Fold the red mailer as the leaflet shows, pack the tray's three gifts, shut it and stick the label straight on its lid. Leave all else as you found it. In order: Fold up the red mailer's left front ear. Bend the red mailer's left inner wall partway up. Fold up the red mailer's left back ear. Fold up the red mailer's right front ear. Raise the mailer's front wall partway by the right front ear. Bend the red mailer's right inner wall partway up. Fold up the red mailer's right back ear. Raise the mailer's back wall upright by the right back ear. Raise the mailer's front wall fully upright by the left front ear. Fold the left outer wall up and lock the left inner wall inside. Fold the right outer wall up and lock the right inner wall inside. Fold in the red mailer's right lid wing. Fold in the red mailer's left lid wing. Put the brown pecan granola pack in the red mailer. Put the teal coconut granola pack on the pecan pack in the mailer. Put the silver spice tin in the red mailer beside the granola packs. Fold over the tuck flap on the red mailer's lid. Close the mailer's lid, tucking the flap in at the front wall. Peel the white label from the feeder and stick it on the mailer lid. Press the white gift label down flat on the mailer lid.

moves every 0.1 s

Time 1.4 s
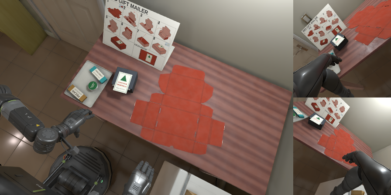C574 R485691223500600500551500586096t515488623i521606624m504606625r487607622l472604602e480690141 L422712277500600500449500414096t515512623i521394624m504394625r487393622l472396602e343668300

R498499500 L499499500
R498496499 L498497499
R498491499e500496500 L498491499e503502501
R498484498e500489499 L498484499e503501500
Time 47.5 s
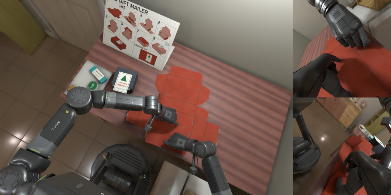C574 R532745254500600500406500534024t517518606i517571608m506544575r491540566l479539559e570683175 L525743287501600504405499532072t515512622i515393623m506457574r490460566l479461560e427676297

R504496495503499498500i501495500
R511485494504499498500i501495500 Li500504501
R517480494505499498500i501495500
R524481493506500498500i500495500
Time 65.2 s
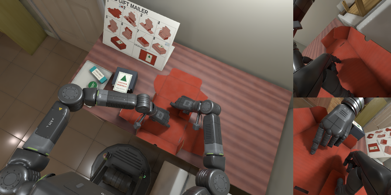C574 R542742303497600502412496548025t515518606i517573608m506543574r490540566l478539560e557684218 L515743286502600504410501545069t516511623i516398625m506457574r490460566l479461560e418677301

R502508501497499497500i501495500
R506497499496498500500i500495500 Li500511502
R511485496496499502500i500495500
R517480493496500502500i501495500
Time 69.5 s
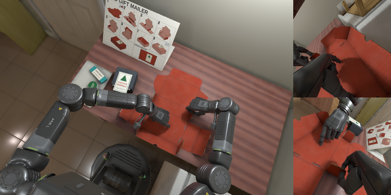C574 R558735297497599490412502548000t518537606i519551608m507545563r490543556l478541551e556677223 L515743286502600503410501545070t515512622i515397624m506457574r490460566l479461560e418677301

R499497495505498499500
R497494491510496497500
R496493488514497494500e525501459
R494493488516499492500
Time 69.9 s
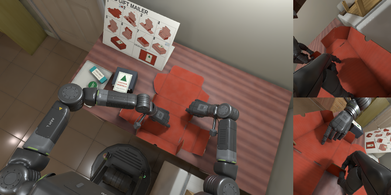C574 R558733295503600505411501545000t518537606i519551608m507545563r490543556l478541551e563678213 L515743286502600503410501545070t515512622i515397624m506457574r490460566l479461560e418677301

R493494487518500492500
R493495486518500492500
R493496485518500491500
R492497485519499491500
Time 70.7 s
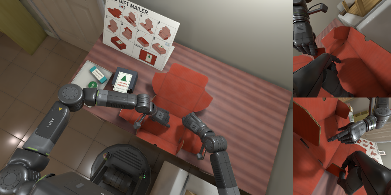C574 R554730287527580554411500545000t518537606i519551608m507545563r490543556l478541551e571680179 L515743286503600503411501545070t515512622i515398624m506457574r490460566l479461560e418677301

R492503485514500493500
R491505484510500495500
R491508483
R491512482
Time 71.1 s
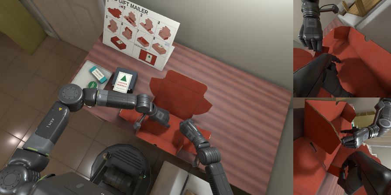C574 R552731282532570563411500545000t517537606i519551608m507545563r490543556l478541551e571679169 L515743286502600503411501545069t515511622i515398624m506457574r490460566l479461560e418677301

R491515484
R492517486498500501500
R495516491497499501500
R498514496496500501500
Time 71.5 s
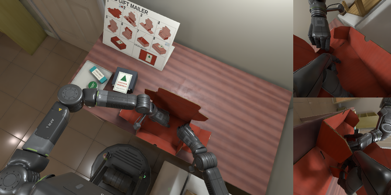C574 R549736276531571563410500544000t517537606i519551608m507545563r490543556l478541551e571678165 L514743285503600504411501545069t514511622i515398624m506457574r490460566l479461560e418677301

R500513500497500501500 Lt502497501
R500514501 L497509501
L497504501i502511503e502497500
L497497502e501492502
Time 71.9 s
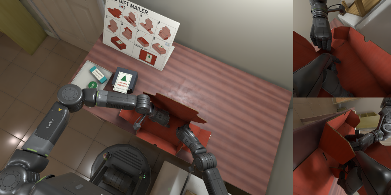C574 R548737276530572562410499544000t517537606i519551607m507545563r490543556l478541551e571679165 L514743285502600504410500545066t515510623i515400625m506457574r490460566l479461560e418677301

L498489502t503497501
L498482501t500491503i500509502
L496479497498500498500t499488501i499504499
L492481492497500496500t499486495i499504494
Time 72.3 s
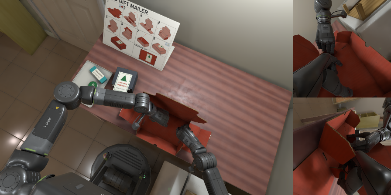C574 R548737276530572562410500544000t517537606i519551607m507545563r490543556l478541551e571679165 L513737284502600503410500545052t516501625i516411627m506457574r490460566l479461560e416673302

L488480488496499494500t499491493i499502493
L486476484495499492500t500492487i500506487
L483474482494499490500t501490486i501510485e471495506
L481475481493499490500t501492494i501506496e467496505
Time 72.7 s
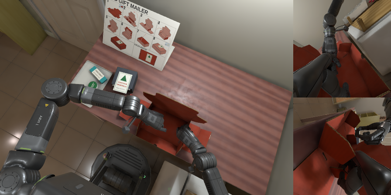C574 R548737276530572562410500544000t517537606i519551607m507545563r490543556l478541551e571679165 L507726276515599496411515543030t516485610i516422610m506457574r490460566l479461560e405671305

L476482483493499490500t500488496i501510498m500500498r500500498l500500498e463501503
L472489485493499490500t500498498i500502497m499500500r499500500l500500499
L474495489494500492500t500501497i500499495m500500501l500500501
L479499492496500494500t500503498i500498497m500500501r500500501l500500501
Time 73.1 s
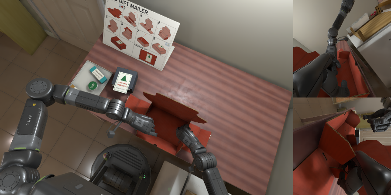C574 R548737276531572562410500544000t517537606i519551607m507545563r490543556l478541551e571679165 L497721270527596489413529540024t516480607i516425608m506457574r490460566l479461559e390672306

L488501496i500499499
L496501500499500499500
hold
hold
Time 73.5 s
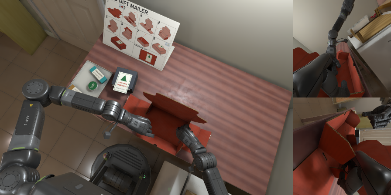C574 R548737276531572562410500544000t517537606i519551607m507545563r490543556l478541551e571679165 L494721269530595487414533539026t516481606i516425607m506457574r490460566l478461560e385674305

hold
hold
L501501503
L502502504
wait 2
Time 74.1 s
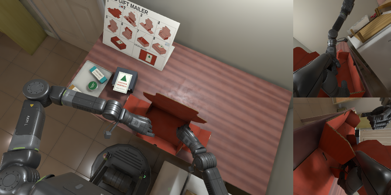C574 R548737276531572562410500544000t517537606i519551607m507545563r490543556l478541551e571679165 L495722269530595487414533539026t516482606i516425607m506457574r490460566l478461560e386674305

L501501502
L501507503
L502512504
L502512504
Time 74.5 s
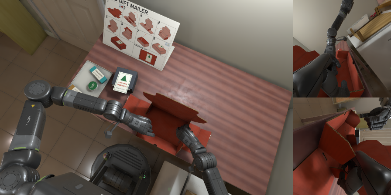C574 R548737276531572562410500544000t517537606i519551607m507545563r490543556l478541551e571679165 L495725270530595487414533539026t516482606i516425607m506457574r490460566l478461560e386676305

L503507505
L504503509
L506502514
L509504520
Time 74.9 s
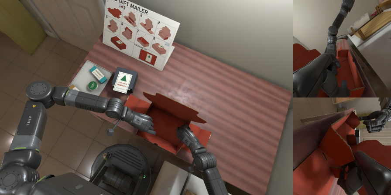C574 R548737276531572562410500544000t517537606i519551607m507545563r490543556l478541551e571679165 L497725273529595487414532539026t517481606i516425607m506457574r490460566l478461560e387677305

L511506524
L511510524t499501501
R501511502499500500500 L510512522e508509498
R501512502505500497500 L509514518
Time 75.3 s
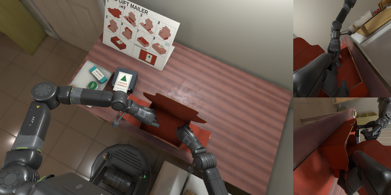C574 R548737276531571563410500544000t517537605i519551607m507545563r490543556l478541551e571679165 L501728282529595487414532539026t515481606i516425607m506457574r490460566l478461560e391679304

R501513502512501493500 L507514514
R501514502514501492500 L503511508
R501514502513500493500 L501507503t502501500
R501515502511499495500
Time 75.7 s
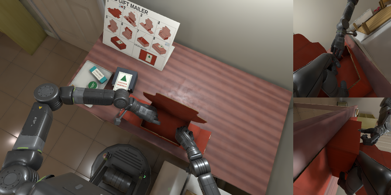C574 R548737276538552576411500545000t516536605i520551607m507545563r490543556l478541551e569682161 L503730284529595488414532540026t514481606i516424607m506457574r490460566l478461560e393681303

R501516502508500496500 L501504501t503501501
R501515502 L500496501t504501501
L498488502499499500500
L489484506501494501500
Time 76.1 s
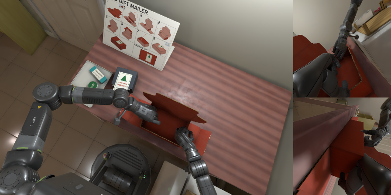C574 R548737276539547579411499545000t515536605i519551607m507545563r490543556l478541551e567686158 L502727284529595488413531539026t518482607i516424607m506457574r490460566l478461560e392680304

R501514502499500499500 L478485511503488503500t499500499
L470486515503484504500
L468485516504482504500
L468485516504482505500e468475498
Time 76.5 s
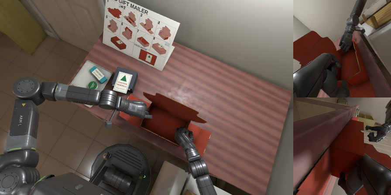C574 R548737276539547579411500545000t515536605i519551607m507545563r490543556l478541551e567686158 L489720290525597500405525519026t517482606i516424607m506457574r490460566l478461560e380669305

L468485516504482505500e470481496
L470486516504482505500
L474488514503484504500
L485491510502490503500
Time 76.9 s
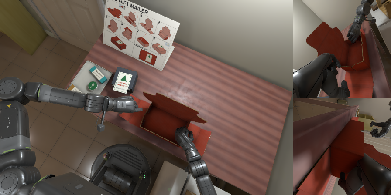C574 R548737276540547579411500545000t515536605i519551607m507545563r490543556l478541551e567686158 L477715296519598511402519497026t517482606i516424607m506457574r490460566l478461560e368663303

hold
hold
hold
hold
Lt500500501i500499502
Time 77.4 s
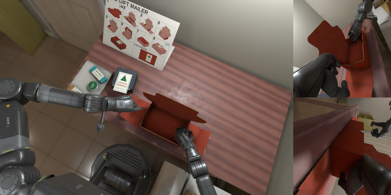C574 R548737276540547579411500545000t515536605i519551607m507545563r490543556l478541551e567686158 L476715296517598511402518496026t516482606i516424607m506457574r490460566l478461560e368663303

Lt501504508i500493510m499499511r500501505l501500501
Lt502513516i501482517m498486535r499499525l502503513
Lt498524515i502477513m498463546r497473550l499491538
Lt498524508i505483506m499443535r497439547l493459546
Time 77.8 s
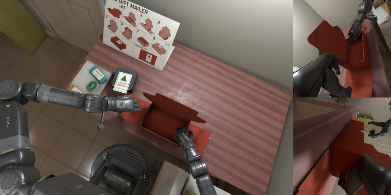C574 R548737276539547579411500545000t515536605i519551607m507545563r490543556l478541551e567686158 L476715296517598511402518496058t517496622i517405624m504442611r489457597l480464579e368663303

Lt500515501m500459515r499441525l492436526
Lt499507499i503495499m500476501r500468504l492449503
Li501497499m500489499r500486498l500477494
Lr500492499l501491495
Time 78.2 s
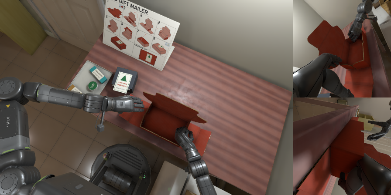C574 R548737276540547579411500545000t515536605i519551607m507545563r490543556l478541551e567686158 L476715296517598511402518496096t515512623i521395624m504395625r487397622l472400605e368663303

Ll501495497
L497502503498497500500t500495501i500509501m500507500r500506500l500506503
L490506504494490500500t500490501i500515501m500512500r500512500l500510505
L484509504491485500500t500487501i500514501m500512500r500511500l500510504
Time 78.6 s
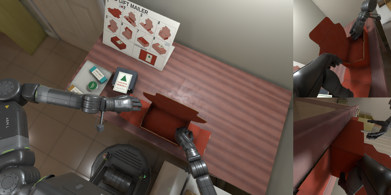C574 R548737276539547579411500545000t515536605i519551607m507545563r490543556l478541551e567686158 L474716297516598507402517486084t515504624i521407625m504404625r488403622l472406607e366664302

L482511504491483500500t500487500i500512500m500512500r500511500l500511502
L482511505491483501500t500488500i500505500m500512500r500512500
L483510505490483501500t500494500i500505500m500505500
L483510505490484500500t500495500i500503500m500505500
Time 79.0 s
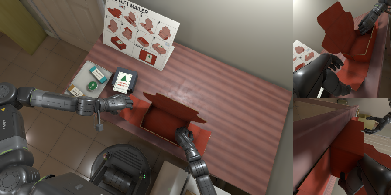C574 R548737276539547579411500545000t515536605i519551607m507545563r490543556l478541551e567686158 L466720297515599498409513461062t515492624i521416625m504415625r488416622l472415609e359668299

L483510505490484500500t500492500i500505500m500502500r500502500
L484509505490483501500t500499500i500501500
L484509504490483501500t500495500i500503500m500502500
L485509505491483500500t500501500i500499500m500501500
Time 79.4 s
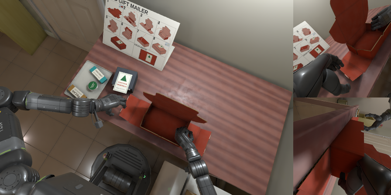C574 R548737276539547579411500545000t515536605i519551607m507545563r490543556l478541551e567686158 L458724298517598488422506438053t515487624i521419625m504418625r488417622l472415609e353670296

L485509506491484500500t500501500
L485512505491484501500e491499494
L487518504492486501500e494501495
L492524504494490500500e496508495
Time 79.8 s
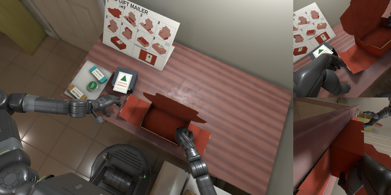C574 R548737276540547579411500545000t515536605i519551607m507545563r490543556l478541551e567686158 L453729299520596481435498424055t515488624i521418625m504418625r488417622l472415609e349671293

L498532503
L504528500
L510514497500500501500
L513496496
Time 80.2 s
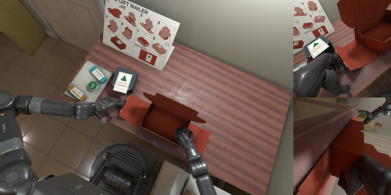C574 R548737276540547579411500545000t515536605i519551607m507545563r490543556l478541551e567686158 L454738298520596479439496421055t515488624i521418625m504418625r488417622l472415609e351677293

L515480495
L517485495
L520510495
L521526495
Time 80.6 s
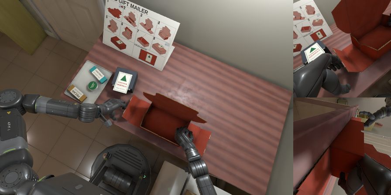C574 R548737276540547579411500545000t515536605i519551607m507545563r490543556l478541551e567686158 L460735296520596479439496421055t515488624i521418625m504418625r488417622l472415609e357678296

L521522494499500500500
L518509496e517508505
L513503499e512502504
L509498502500501500500
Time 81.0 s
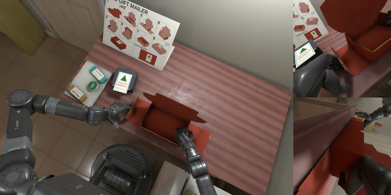C574 R548737276539547579411500545000t515536605i519551607m507545563r490543556l478541551e567686158 L467741294520596479439496421055t515488624i521419625m504418625r488417622l472415609e365683298

L507492503501503500500
L507487504502506499500
L509482504503510498500
L512479504505513497500i502495500
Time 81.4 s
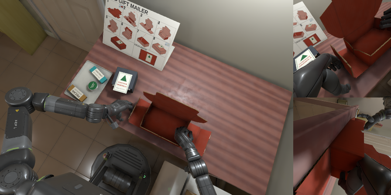C574 R548737277539547579411500545000t515537605i519551607m507545563r490543556l478541551e567686158 L469735295520596480431499427053t515488624i520422625m504418625r488417622l472415609e366680299

L516476502507516498500i502493500
L521476499508518500500
L527477496509519500500i502491501
R503515500 L531481493510519500500i502491501e526485511
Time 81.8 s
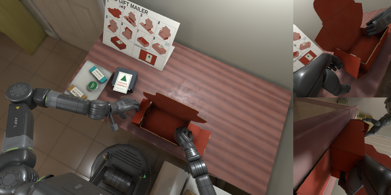C574 R548737277539547579411500545000t515537605i519551607m507545563r490543556l478541551e567686158 L478726294517598488416508447054t515488624i521420625m504418625r488417622l472415609e370675302

L534486491510519501500i502491501
L535494491509519501500i502493500
L535501491508519501500
L531506494508518501500
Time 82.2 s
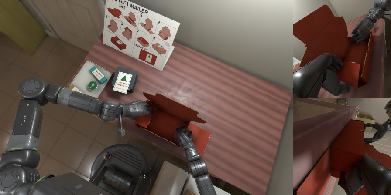C574 R548737277539547579411500545000t515537605i519551607m507545563r490543556l478541551e567686158 L490724290514599496405512470058t515488624i523413626m504418625r488417622l472415609e384671306

L524508497508518501500i500499500
L517510501507518501500i499497500r500501500l500501500
L514516504506518502500t501482500i498504500m500502500r500503500l500503500
L512520506507517504500t501464496i498513499m500506499e518493501
